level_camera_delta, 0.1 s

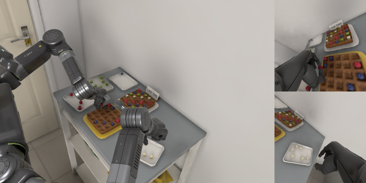R 88 654 515, -1 100 0, 74 0 67, 12, tips 15 27 125, 15 66 126, 6 44 74, -10 40 66, -22 39 60. L -136 762 806, 2 100 8, -34 8 -94, 5, tips 18 -32 106, 18 -60 108, 6 -43 69, -10 -41 62, -21 -39 56. Base. Camera 827, 4 63 77, 100 -6 0

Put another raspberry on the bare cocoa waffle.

R500500500500500500499t500500500i500500500m500500500r500500500l500500500 L530503458497500500499t500499500i500503499m500500500r499500500l500500500 B500500500
